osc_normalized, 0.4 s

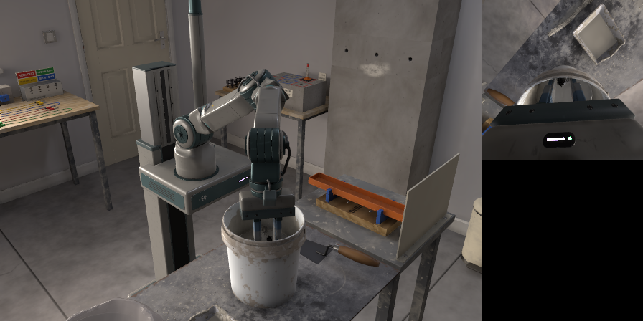R 658 -274 1022, 12 -9 -99, -62 -79 0, 28. Base. Camera 1146 -819 1567, -65 63 -42, 70 71 -2

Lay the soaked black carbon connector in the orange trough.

[0.007, 0.000, -0.027, 0.000, 0.000, 0.000, 0.49, 0.000, 0.000, 0.000]
